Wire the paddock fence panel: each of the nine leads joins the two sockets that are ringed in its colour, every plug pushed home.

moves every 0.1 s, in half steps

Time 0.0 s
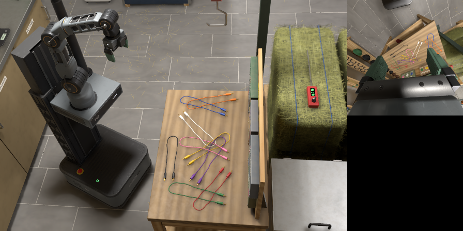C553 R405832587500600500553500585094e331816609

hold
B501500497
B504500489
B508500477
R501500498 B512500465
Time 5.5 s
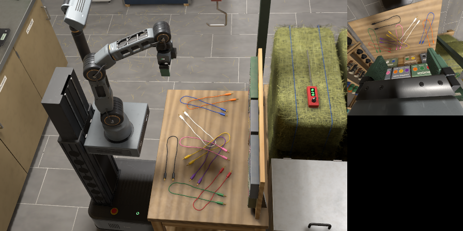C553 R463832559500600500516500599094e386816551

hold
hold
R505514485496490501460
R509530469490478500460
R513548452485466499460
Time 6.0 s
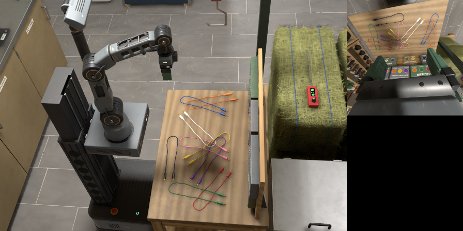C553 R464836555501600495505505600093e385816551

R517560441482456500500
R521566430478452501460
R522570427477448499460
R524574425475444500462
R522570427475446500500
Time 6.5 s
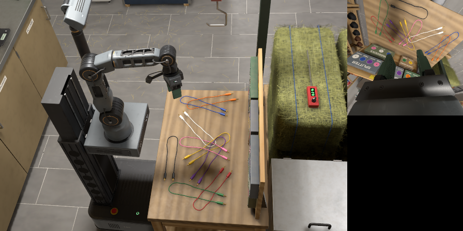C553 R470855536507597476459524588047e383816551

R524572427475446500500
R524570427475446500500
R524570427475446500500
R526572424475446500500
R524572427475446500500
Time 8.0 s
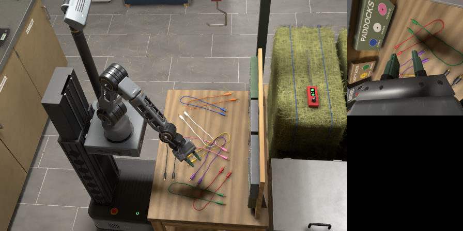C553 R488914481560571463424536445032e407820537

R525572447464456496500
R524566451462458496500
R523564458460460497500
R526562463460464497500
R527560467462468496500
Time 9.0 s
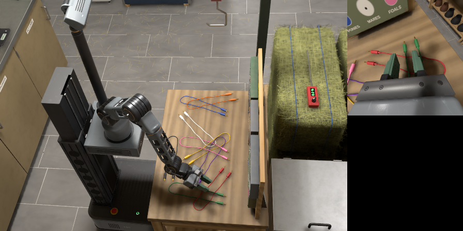C553 R500940465579551466461500408032e430841512

hold
R500500500
hold
R502502500
R523512493
R548526485500498500500
R560538482
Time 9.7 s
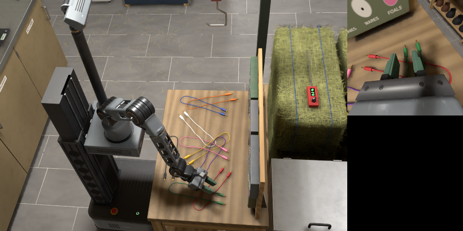C553 R507944463579551467461500408032e433845510

R556542483
R536538488
R517532494500500500468
R503520497
R500512500
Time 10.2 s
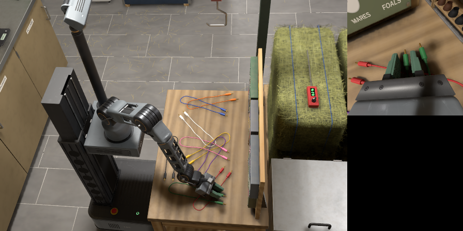C553 R513951461579551467462500408022e439855507

hold
hold
hold
hold
R498474517503496503500
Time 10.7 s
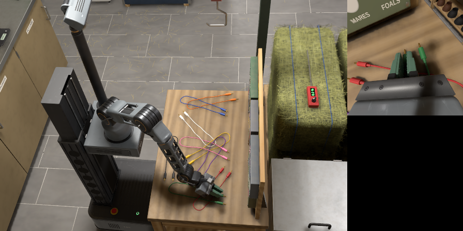C553 R513951461579551467462500408011e439855507

R492440535507490504500
R482416555509486504500
R474412574513482505500
R469412589514478507500
R463414597514476509500
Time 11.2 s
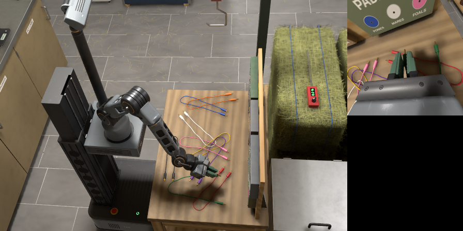C553 R507929479580558485476508403011e429836518

R464414601514478507500
R466414600513478505500
R466414600513478503500
R466414600513480503500
R468416600511480504500
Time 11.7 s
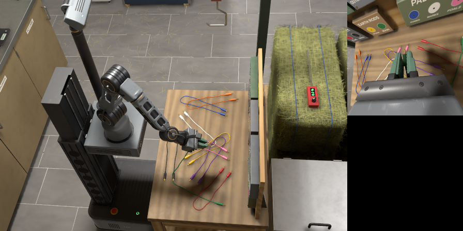C553 R498906506579561506494518402011e409820536

R468416602511480504500
R469416604511480504500
R469416604511482504500
R469416604511482502500
R468414600513482501500
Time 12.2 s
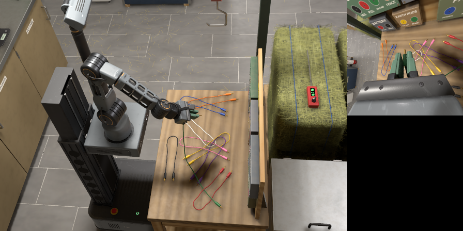C553 R490884533575561524509527404011e386816552

R467414596513482501500
R468410592510482500500
R469410581510484500500
R473412570510486500500
R477414559508488500500
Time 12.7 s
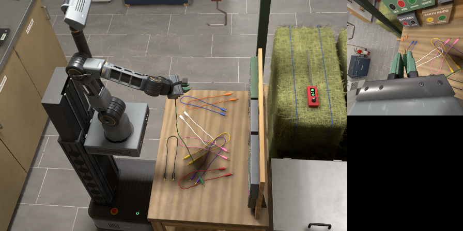C553 R483861555571558540523535409011e368818557

R478416548506490501500
R481420535504492501500
R484422526504494499500
R488428517502494500500
R490434510
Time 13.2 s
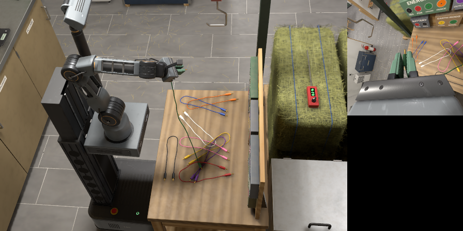C553 R478840563568557546528538412011e362820556

R494442508
R493446506
R494448501
R497454497500500498500
R501460494
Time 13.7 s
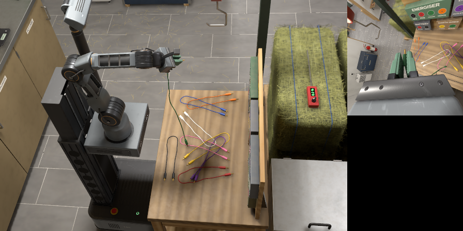C553 R477826563568557546528537412011e363820556

R503462493500502498500
R512470489499506496500
R517480484499506494500
R514490489499504496500
hold
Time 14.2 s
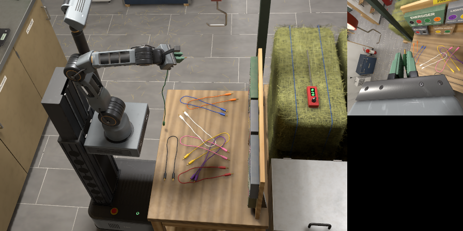C553 R479820560572555543526536410011e365819556

hold
hold
hold
hold
hold
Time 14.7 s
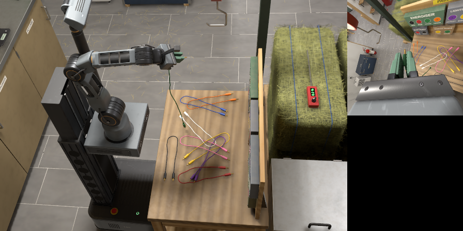C553 R479820561572555543526536410011e365819556

R524528486501504496500
R549558474502508491500
R563584471504510489500
R564600473502510489500
R558610474502510491500
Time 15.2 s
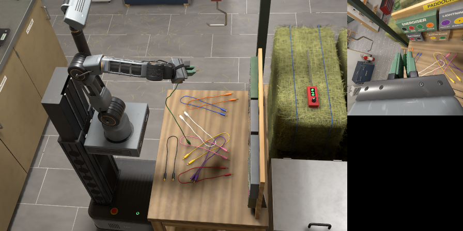C553 R493840554579548539523535409011e371818555

R556616475501510496500
R551620474500510498500
R548622475500510498500
R548622475498510500500
R546622475497510503500
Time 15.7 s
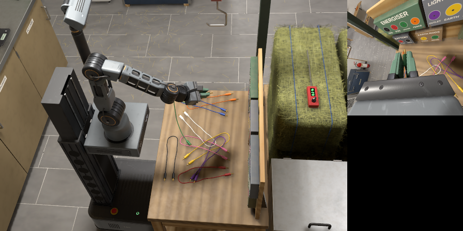C553 R506872547582547531515535408011e388816551

R546622475497510503500
R546622475497512503500
R548624475497514503500
R550620478496514501500
R552618478494516499500
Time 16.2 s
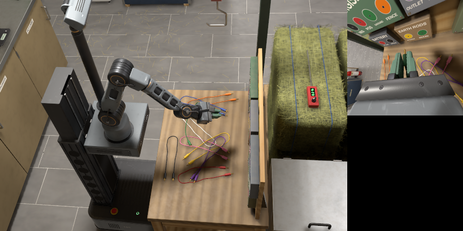C553 R519904541584550520504532405011e414821545

R557616479493518497500
R559610478493520497500
R561598478493520496500
R558568483493516496500
R553540488495510497500
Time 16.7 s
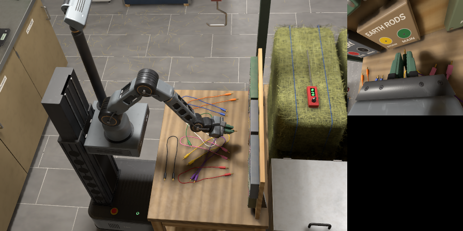C553 R534929535587549504489526404011e440836542

R536518494
R518506498500502498500
R508500498
hold
R500498500500500500500
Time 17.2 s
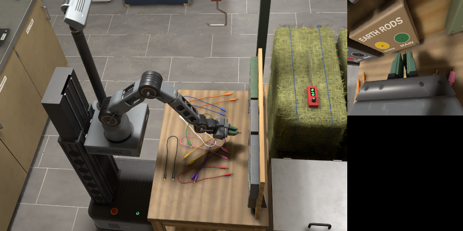C553 R538931534587549502488526404011e444840542

hold
R497498503
R476500510498494500500
R450502522496486499500
R440508541491472496500
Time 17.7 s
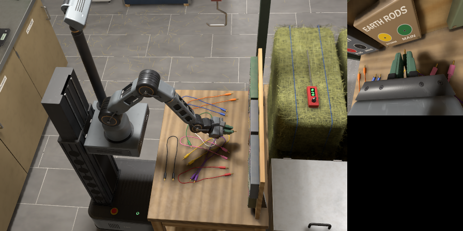C553 R531931538587548507495523403011e441838542

R442516561487456495500
R441526573485448497500
R436532578485444497500
R436538580487444495500
R440544578487444495500
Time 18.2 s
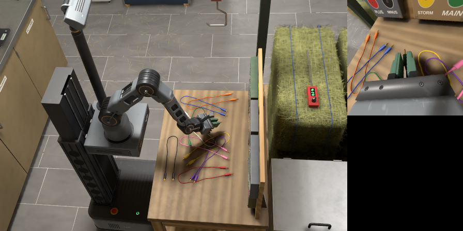C553 R515939557578548540541509409011e442838543

R444542570487446497500
R448540561487450497500
R463540543491462496500
R477540526493476497500
R489528513496488501500
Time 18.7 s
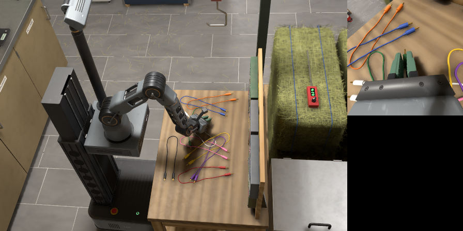C553 R505950570562551559569500428011e447844544

R495514505498494500500
R499506502500498500500
R500502500
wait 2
R500500500500500500518
hold
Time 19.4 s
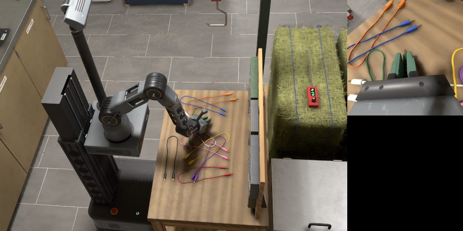C553 R505951570561552560570500429011e448845544

hold
hold
hold
hold
hold
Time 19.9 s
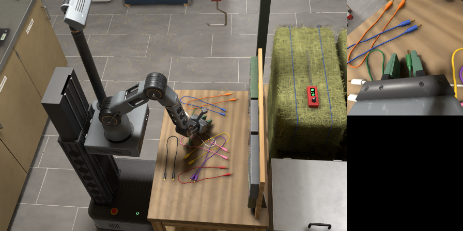C553 R505951570561552560570500429029e448845544

hold
hold
hold
R490478484500502500504
R484458465500506500500
R485448442500518500500
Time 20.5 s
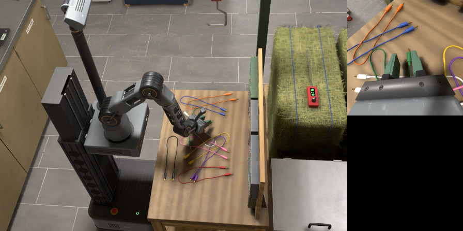C553 R503945565563552558567500426031e445841542

R491450424500528500500
R498456412500536498500
R502462401500540498500
R501468397500538500500
R499476398500536500500
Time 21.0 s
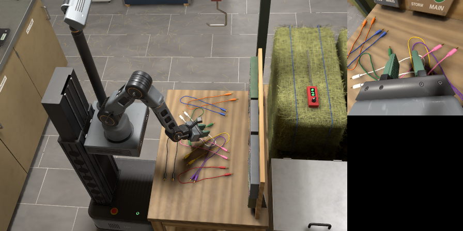C553 R501935540579551534540500408033e433832535

R500484393500536500500
R500492393500534500500
R499500391500536500500
R498508392500536500500
R499516400498536500500
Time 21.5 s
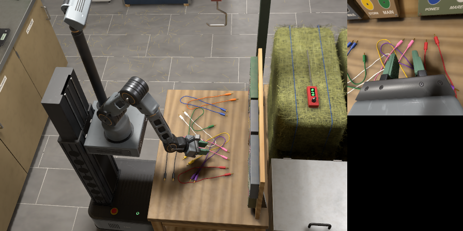C553 R500934511586551507508500400033e428832527

R502522409499534502500
R512524436500524502500
R520526463500514500500
R518520481500508500500
R511510493
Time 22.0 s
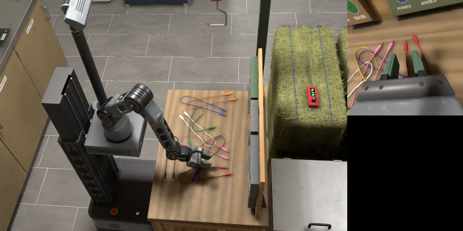C553 R504940498585552493492500400033e432837521

R503502497
hold
hold
hold
hold
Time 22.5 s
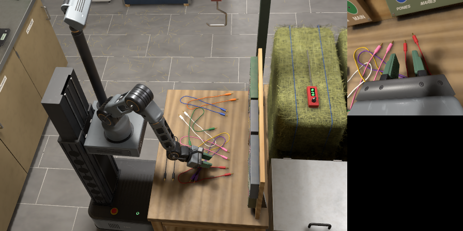C553 R504940498585552493492500400033e433837521

hold
hold
hold
hold
hold
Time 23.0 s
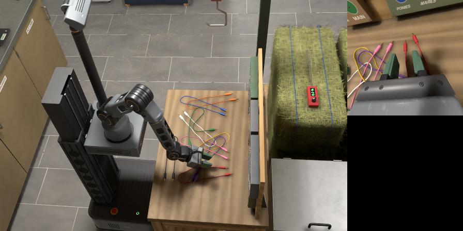C553 R504940498585552493492500400033e433837521

hold
hold
hold
hold
R529514500
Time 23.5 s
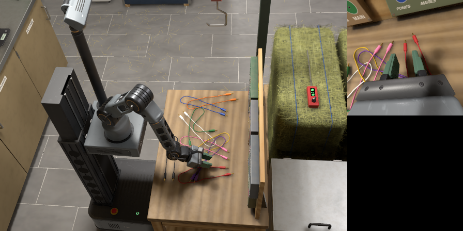C553 R504940498585551493492500400033e433837521

R557528499
R568538501500498500500
R560540501
R537536500
R516530498500500500467
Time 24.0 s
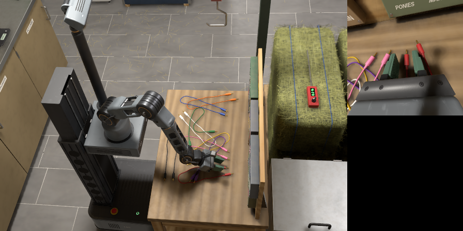C553 R519950498585552494493500400033e443848520

R504518499
R500512500
hold
hold
hold
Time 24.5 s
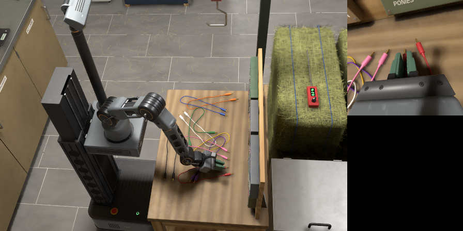C553 R519952497586551494493500400011e444850519

hold
hold
hold
hold
hold
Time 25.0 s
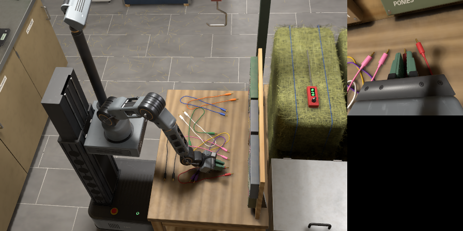C553 R519952497586551494493500400011e444850519

hold
R496478509501498504500
R489454523504496509500
R478444548510492516500
R472450572514488524500
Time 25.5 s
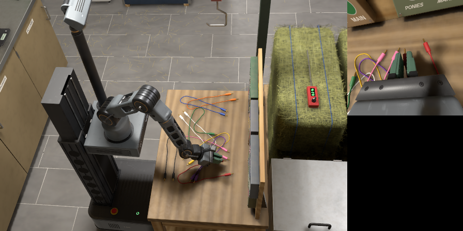C553 R516943505581559500497505400011e439842524

R477454587515486527500
R485458594512486526500
R496460597509488522500
R505464600506492519500
R507468601502498516500
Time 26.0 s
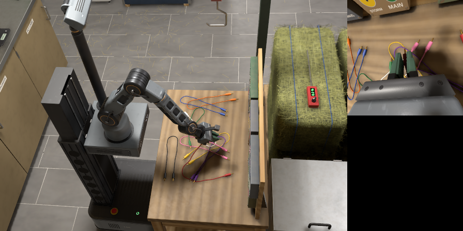C553 R514932531566574512504513401011e431830538

R507472601499502513500
R507476601496506509500
R507482601492508508500
R510486604489510507500
R512488604488512503500
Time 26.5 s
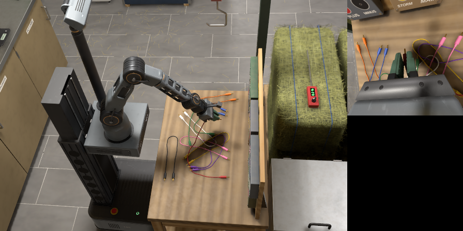C553 R516927558561579502496506400011e427827552

R516492605489514498500
R524494605488512494500
R538500600491510488500
R547506598492508483500
R560512591493504479500
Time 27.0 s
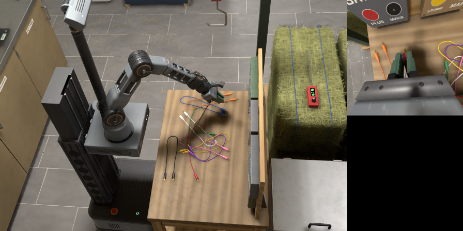C553 R526926586568572489486498401011e433832568

R570516582494502473500
R580518572497500468500
R581516557501496467500
R572512535502496475500
R557506514501496485500
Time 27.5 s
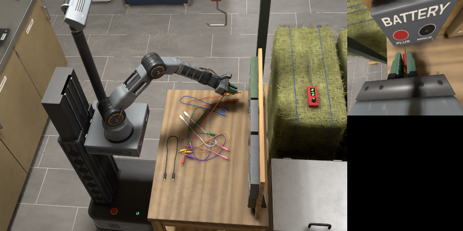C553 R546930601584553488486500401011e445849579

R537502502501498494500
R518500498
hold
R501500498
hold
hold
